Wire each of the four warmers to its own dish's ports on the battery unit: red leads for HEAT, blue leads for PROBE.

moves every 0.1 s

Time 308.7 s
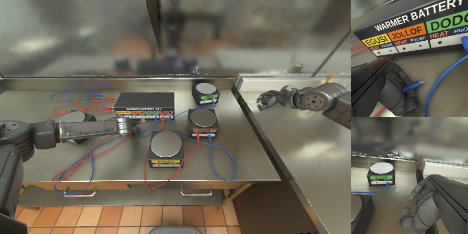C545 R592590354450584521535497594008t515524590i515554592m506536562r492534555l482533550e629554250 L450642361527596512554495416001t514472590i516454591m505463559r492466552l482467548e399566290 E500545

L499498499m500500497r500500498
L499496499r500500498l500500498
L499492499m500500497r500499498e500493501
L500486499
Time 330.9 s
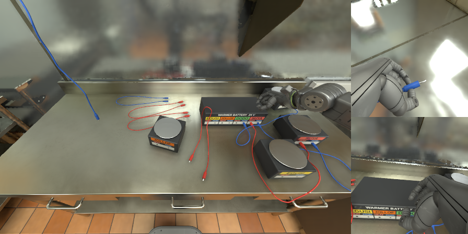C545 R592590354450584521535497594008t515524590i515554592m506536562r492534555l482533550e632554250 L420409343543457579590510457002t514472590i516453592m505462554r492465548l482465544e413499270 E500545

B503526500
B502519500
B501511500
hold
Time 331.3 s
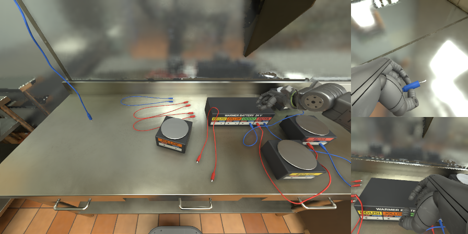C545 R592590354450584521535497594008t515524590i515554592m506536562r492534555l482533550e630554250 L420410344543457580590510457002t514472590i516453592m505462554r492465548l482465544e412499270 E500545

hold
hold
hold
hold
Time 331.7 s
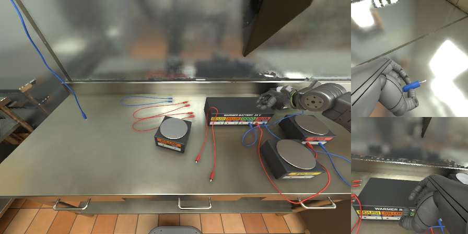C545 R592590354450584521535497594008t515524590i515554592m506536562r492534555l482533550e628554250 L421409343543457580590510457002t514472590i516453592m505462554r492465548l482465544e410499270 E500545

hold
Lt502496498m500500501r500500501
hold
hold
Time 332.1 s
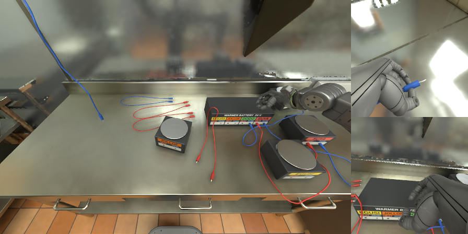C545 R592590354450584521535497594008t515524590i515554592m506536562r492534555l482533550e629554250 L420409344543457580590510457002t515472590i516453592m505462555r492465549l482465544e411499270 E500545

hold
hold
hold
hold
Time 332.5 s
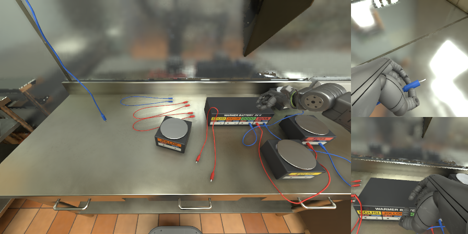C545 R592590354450584521535497594008t515524590i515554592m506536562r492534555l482533550e629554250 L420409344543457580590510457002t515472590i516453592m505462555r492465549l482465544e411499270 E500545

hold
L489506502499500500500
L478512505497501501500
L467518509496501502500
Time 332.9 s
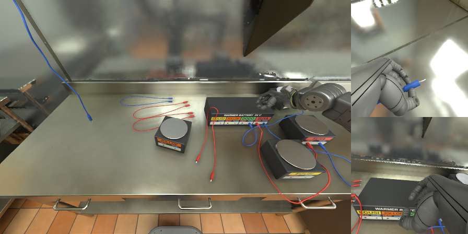C545 R592590354450584521535497594008t515524590i515554592m506536562r492534555l482533550e629554250 L418411344543458580590510457002t515472590i516453592m505462555r492465549l482465544e409500270 E500545

L463520511494502503500
L461522512493502504500
L464524512492502505500
L472528511491502506500
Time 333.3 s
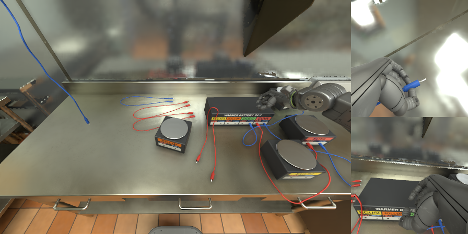C545 R592590354450584521535497594008t515524590i515554592m506536562r492534555l482533550e629554250 L406419349547467582588511454002t515472590i516453592m505462555r492465549l482465544e405504271 E500545

L479534511490502506500
L481543511488502506500e478521496
L479552512487502506500t500496498i500504498e473526494
L478559513486502506500i501505498m500500499r500500499
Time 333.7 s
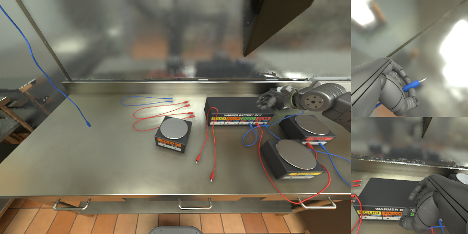C545 R592590354450584521535497594008t515524590i515554592m506536562r492534555l482533550e629554250 L399433354550481584586511451002t515472590i516453592m505462555r492465549l482465544e398510270 E500545

L478562514485503506500t500495498i501506497
L482562514484503506500t500494498r500499498l500500499
L487563514483504506500t501493497i501507496m500500499
L496566512482504505500t501492497
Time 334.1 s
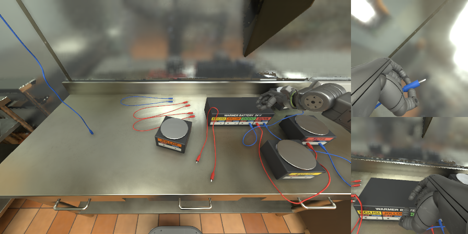C545 R592590354450584521535497594008t515524590i515554592m506536562r492534555l482533550e629554250 L395451358553496585585508447001t515472590i516454592m505462554r492464547l482465543e391520269 E500545

L506571510482504505500e481526491
L517575507482504504500t501491497i501508496e481527488
L527577505483504503500e482527487
L534579503483504501500e485525489
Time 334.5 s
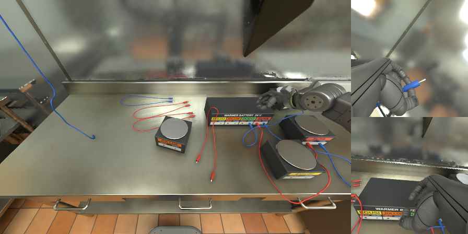C545 R592590354450584521535497594008t515524590i515554592m506536562r492534555l482533550e629554250 L400478362556516581582500443001t515471590i516454592m505462553r492464547l482465543e385529265 E500545

L540579501483503500500
L544578500484503499500
L547576498484503498500
L549576498484504497500
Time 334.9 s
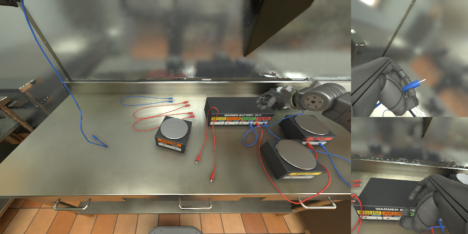C545 R592590354450584521535497594008t515524590i515554592m506536562r492534555l482533550e629554250 L413503362559529576581490442001t515471590i515454592m505462553r492464547l482465543e381536262 E500545

L550575497484504497500
L550574496484504497500e499509503
L548570496485503497500
L541560496487503497500
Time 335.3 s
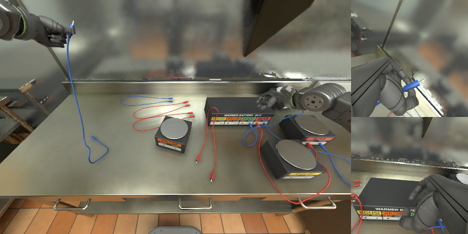C545 R592590354450584521535497594008t515524590i515554592m506536562r492534555l482533550e629554250 L429527361562538568578477442001t515471590i515454592m505462553r492464547l482465543e380540263 E500545

L534550497489502497500
L529543497491502497500
L526539497492502497500
L525537497492503498500t500495497i501507496
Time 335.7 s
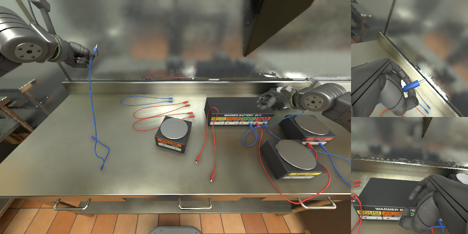C545 R592590354450584521535497594008t515524590i515554592m506536562r492534555l482533550e629554250 L437539360564542564576470443001t515471590i515454592m505462553r492464547l482465543e381542266 E500545

L525536497492503498500t501497499i501505498
L524535497492503499500r500500501l500500501
L522533497493502499500i501504498m500500501
L516523497r500501501
